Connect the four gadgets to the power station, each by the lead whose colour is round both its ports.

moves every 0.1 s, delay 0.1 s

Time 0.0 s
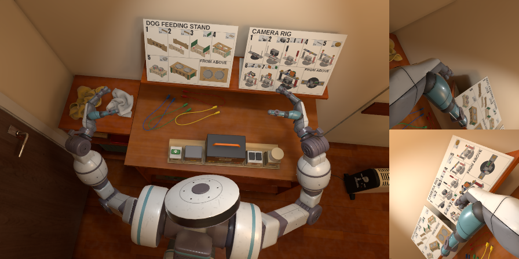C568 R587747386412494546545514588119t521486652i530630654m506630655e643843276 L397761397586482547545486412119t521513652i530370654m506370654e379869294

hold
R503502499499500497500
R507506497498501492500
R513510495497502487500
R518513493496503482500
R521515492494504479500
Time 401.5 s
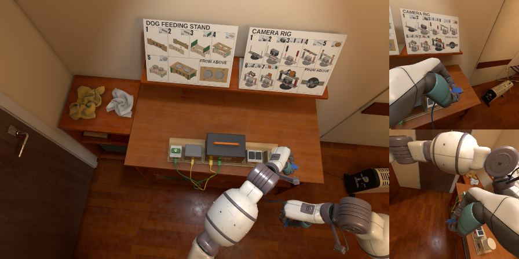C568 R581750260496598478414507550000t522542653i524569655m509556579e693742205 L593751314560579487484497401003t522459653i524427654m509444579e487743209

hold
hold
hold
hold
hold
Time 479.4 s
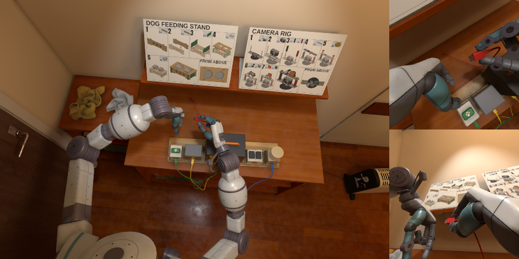C568 R502789382435537566524427564003t521541652i524573655m509556579e550860241 L473810381506591458477461411023t522472653i522412654m509446592e362791344

R477471521489500501500 L468527491512506513500
R475469521488501501500 L471525492511505512500
R473469522488501501500 L475522493510503511500e481498496
R471467521488500501500 L480519493509503509500
R469466521488500500500 L485513495507502507500
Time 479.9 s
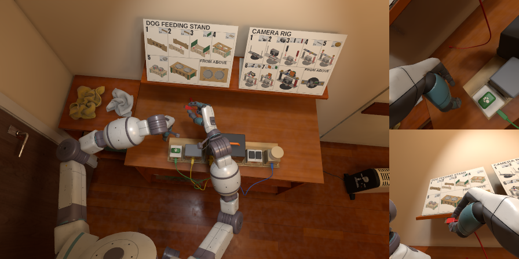C568 R489773394433549556526444579003t521541652i524573655m509556579e541847270 L456824377483596479476476406023t522472653i522412654m509446592e349792342

R467464520488500500500 L491508497505502506500
R465464520488500500500 L495504499504501505500
R463464519488499500500 L499501499503501503500
R461464517488499500500e488445539 L500500499502500502500
R460463516488499500500e496438533 L500500499501500502500
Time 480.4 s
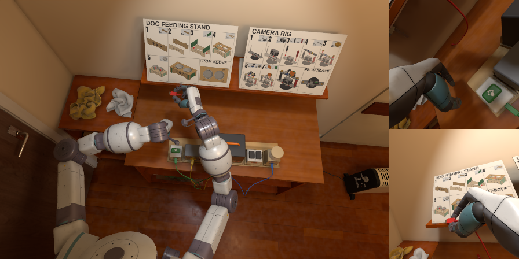C568 R470755404432559543525463589003t521541652i524573655m509556579e533824293 L453826377475596486476480405023t522472653i522412654m509446592e348791342

R460464515489500500500e503432528
R459465513490499500500e501432524 L501500500501500501500
R459466511490499499500e502429519 L500501500501500501500
R459466510491499499500e495431517 L500500500502501502500
R461468509491499500500e483441517 L500500502502501503500
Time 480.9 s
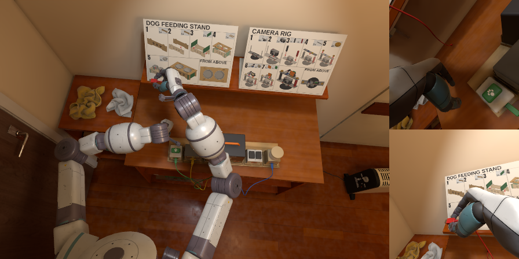C568 R452740410432566532523479595003t521541652i524573655m509556579e533796303 L453826377473596488476481405023t522472653i522412654m509446592e349790342

R461470508492499500500 L499501505503500504500
R463472507493499500500 L497502510504500505500
R465475506494499500500 L495504516505500506500
R468477504494499500500 L494503520505501507500
R471479503495499500500 L493505523506501509500
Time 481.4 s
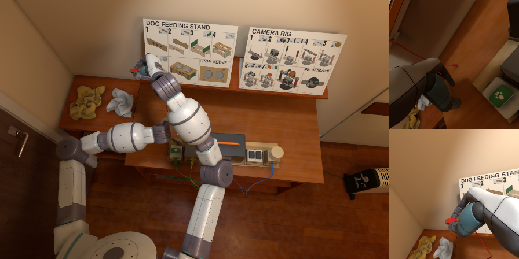C568 R433726413432570521521492597003t521541652i524573655m509556579e520772311 L451827382465594494477485404023t522472653i522412654m509446592e351789343

R474482502496500499500 L493505525507500509500
R479486502497500499500 L492506527507500510500e508491503
R483489501498500500500 L492506528507500510500
R489492501499500500500 L492506527507500510500
R494495501499500500500 L493506524507500509500
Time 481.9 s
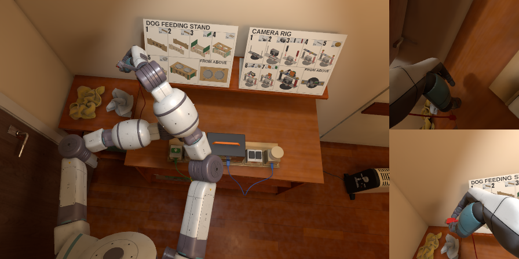C568 R422718414432571515520498598003t521541652i524573655m509556579e508760314 L447830396450586504479492403023t522472653i522412654m509446592e355785344

L494504521507500509500
Rt506523492i504475490 L496504516506500508500
R500500499 L498503511506500507500
L498502507504500506500
L499501503502500503500
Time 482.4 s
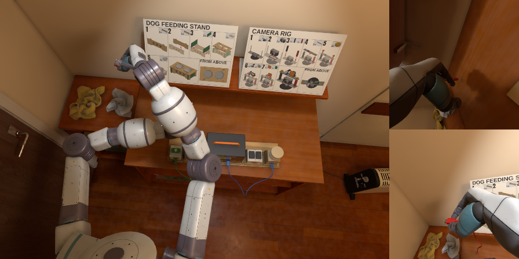C568 R421717414432572515520499598003t523541653i524573655m509556579e506758314 L444831405438578512480499402023t522472653i522412654m509446592e360784345

hold
hold
hold
hold
hold
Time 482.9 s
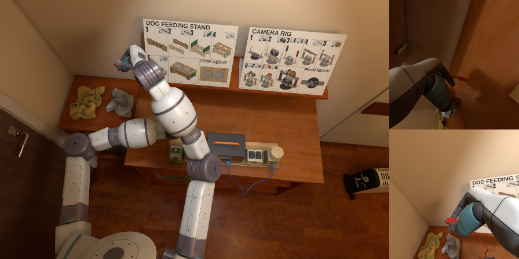C568 R421717414432572515520499598003t523541653i524573655m509556579e506758314 L443831405437577513480500402023t522472653i522412654m509446592e361784345

hold
hold
hold
hold
hold
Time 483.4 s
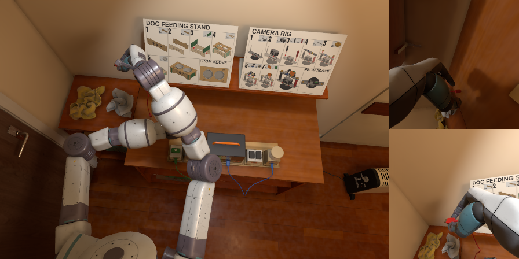C568 R421717414432572515520499598003t523541653i524573655m509556579e506758314 L443831405437577513480500402023t522472653i522412654m509446592e361784345

hold
Rt503523492
hold
hold
hold
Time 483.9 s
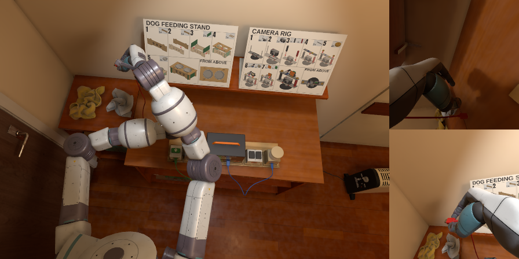C568 R421717414432572515520499598003t523541653i524573655m509556579e506758314 L443831405437577513480500402023t522472653i522412654m509446592e361784345

hold
hold
hold
hold
hold
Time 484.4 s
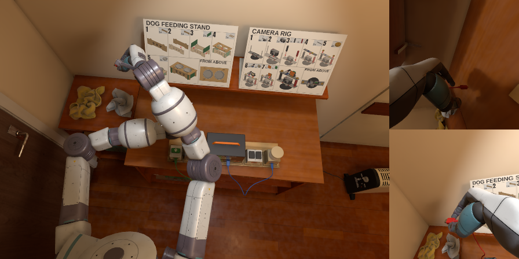C568 R421717414432572515520499598003t523541653i524573655m509556579e506758314 L443831405437577513480500402023t522472653i522412654m509446592e361784345

hold
hold
hold
hold
hold
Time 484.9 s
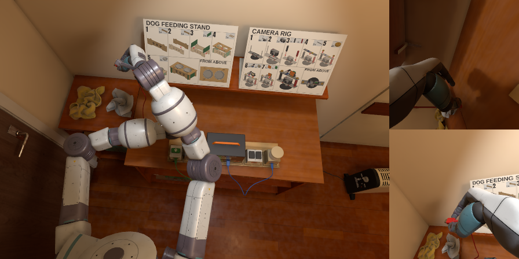C568 R421717414432572515520499598003t523541653i524573655m509556579e506758314 L443831405437577513480500402023t522472653i522412654m509446592e361784345

hold
hold
hold
hold
hold
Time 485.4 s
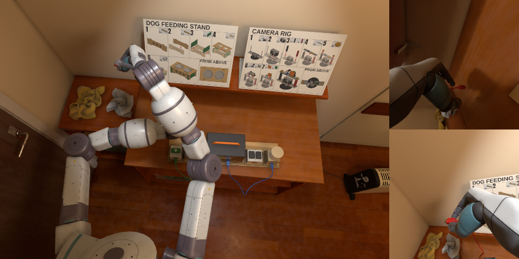C568 R421717414432572515520499598003t523541653i524573655m509556579e506758314 L443831405437577513480500402023t522472653i522412654m509446592e361784345

hold
Rt502523492
hold
hold
hold
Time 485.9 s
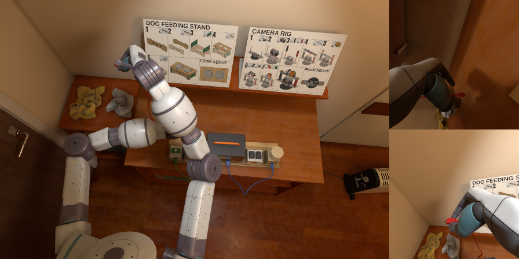C568 R421717414432572515520499598003t522541652i524573655m509556579e506758314 L443831405437577513480500402023t522472653i522412654m509446592e361784345

hold
hold
hold
hold
hold
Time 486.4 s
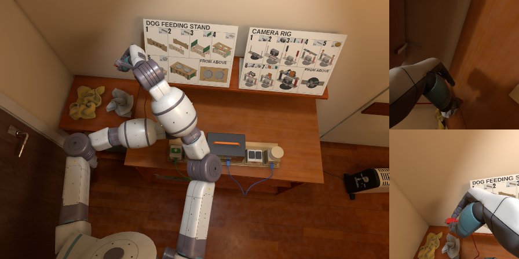C568 R421717414432572515520499598003t522541652i524573655m509556579e506758314 L443831405437577513480500402023t522472653i522412654m509446592e361784345

hold
hold
hold
hold
hold
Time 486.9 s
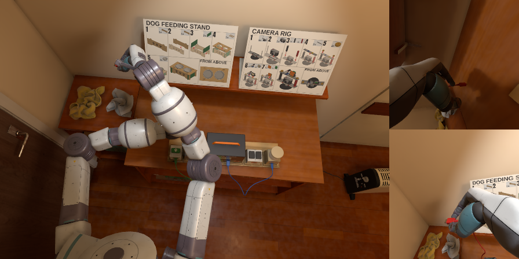C568 R421717414432572515520499598003t522541652i524573655m509556579e506758314 L443831405437577513480500402023t522472653i522412654m509446592e361784345

R499501500
R498502501
R497504501
R497505501
R497507500
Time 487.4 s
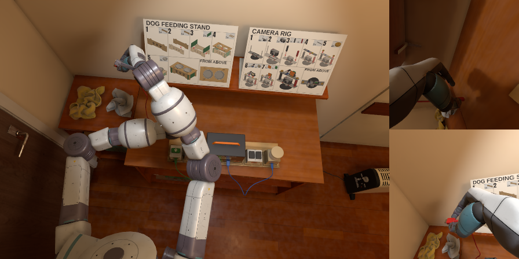C568 R420718414432572515520499598003t522541652i524573655m509556579e506759314 L443831405437577513480500402023t522472653i522412654m509446592e361784345

R497507500
R497508501
R497508501
R497509501
R498508501
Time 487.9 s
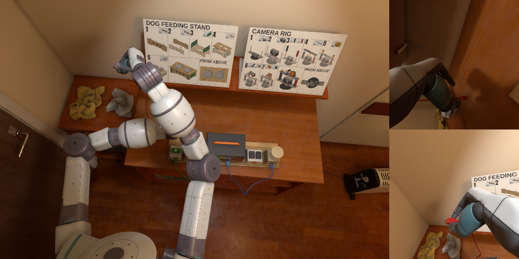C568 R418722414432572515520498598003t522541652i524573655m509556579e505762314 L443831405437577513480500402023t522472653i522412654m509446592e361784345

R498507501
R497506500e502501500
R497504500
R498503500
hold
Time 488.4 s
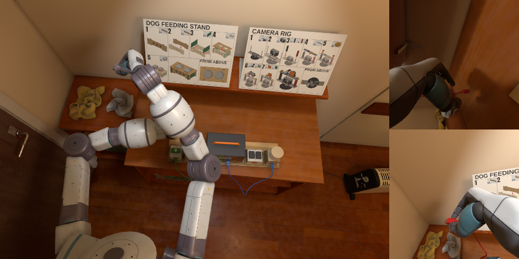C568 R417725415432572515520499598003t522541652i524573655m509556579e506763314 L443831405437577513480500402023t522472653i522412654m509446592e361784345

R499501500
hold
hold
hold
hold
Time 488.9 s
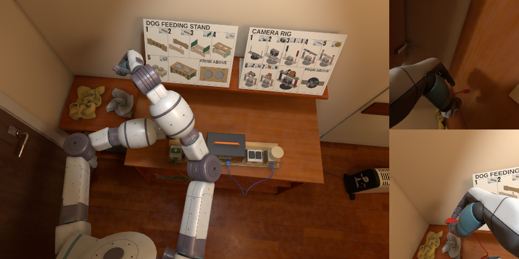C568 R417726415432572515520499598003t522541652i524573655m509556579e506764315 L443831405437577513480500402023t522472653i522412654m509446592e361784345

L498507505500495500500
L496514511500489499500e511506501
R500501501 L495523518500482498500e521510502
R501502501 L494525522500479497500
L492527521500479497500
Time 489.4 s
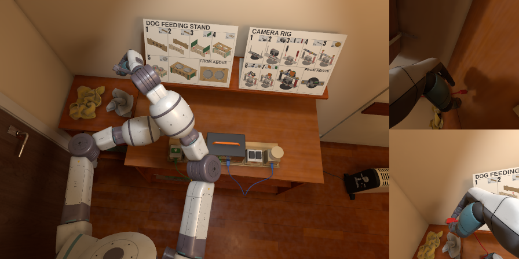C568 R417726415432572515520499598003t522541652i524573655m509556579e506764315 L442837410437578501498500400023t522472653i522412654m509446592e365786346

R500501500 L491524517501482498500
L489519509501489499500
L488514502
R500500500 L491507499
L497502499
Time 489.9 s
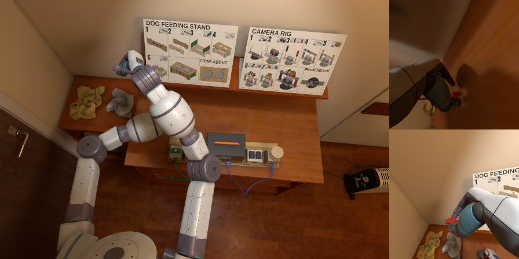C568 R417726415432572515520499598003t522541652i524573655m509556579e506764315 L436848414441580488519500402023t522472653i522412654m509446592e371793345

hold
hold
hold
hold
hold
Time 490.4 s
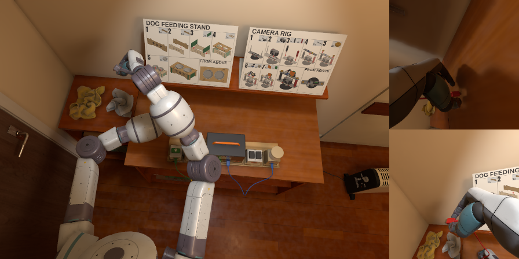C568 R417726415432572515520499598003t522541652i524573655m509556579e506764315 L437848414441580489519500402023t522472653i522412654m509446592e371793345

hold
L495501498500498500500t500497500i500502500
L491502497500497500500t500495500i500504500
L492502497
L497500499500499500500t500496500i501504500
Lt500496500i501504500
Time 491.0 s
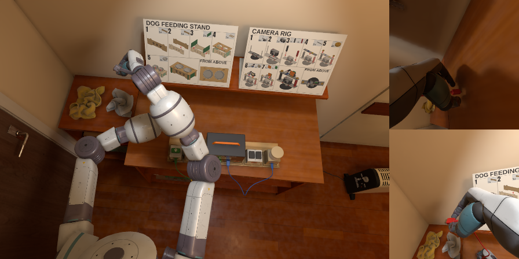C568 R417726415432572515520499598003t521541652i524573655m509556579e506764315 L434848414441580487521500402018t522468653i522415655m509446592e369794345

Li501504500
Lt500496500i500504500
Lt500496500i500504500
Lt500496500i500504500
Lt499496500i500504500
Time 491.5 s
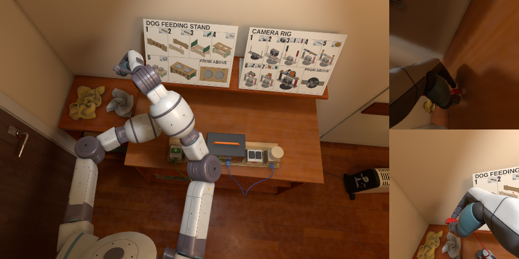C568 R417726415432572515520499598003t521541652i524573655m509556579e506764315 L434848414441580487521500402009t522463653i523421655m509446592e369794345

Lt499496500i500504500
Lt500496500i501504500
Lt500496500i500504500
Lt500501500i500499500
Lt500496499i500504499m500500499
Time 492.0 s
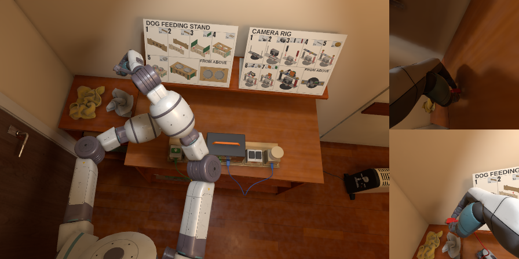C568 R417726415432572515520499598003t521541652i524573655m509556579e506764315 L434848414441580487521500402002t521458653i524426655m509446592e369794345

Lt501492497i501508497m500500496
Lt501488496i502511496
Lm500500496
Lm500500496
Lm500500496
